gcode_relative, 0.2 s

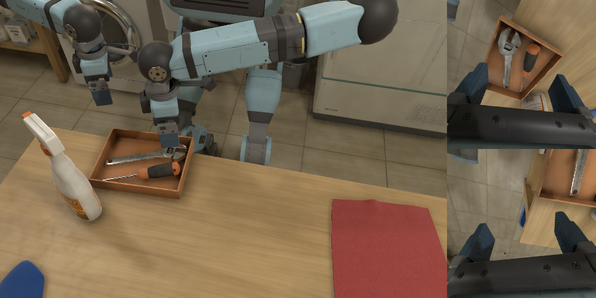R 509 -196 146, 0 0 -100, 91 41 0, 94. L 600 3 148, 0 -1 -100, 93 38 0, 94. Camera 1123 249 748, -62 -14 -77, -22 97 0

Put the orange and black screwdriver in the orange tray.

M2
